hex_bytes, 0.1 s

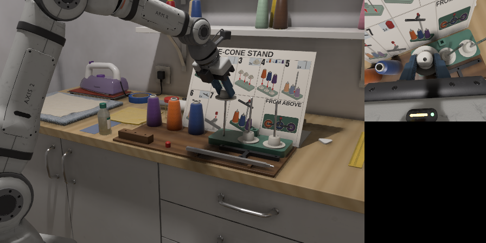R 125 247 1056, 43 82 39, 67 0 -74, 34. Camera 421, 0 31 95, 100 1 0

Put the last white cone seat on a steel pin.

7C17F684A800800800FD6
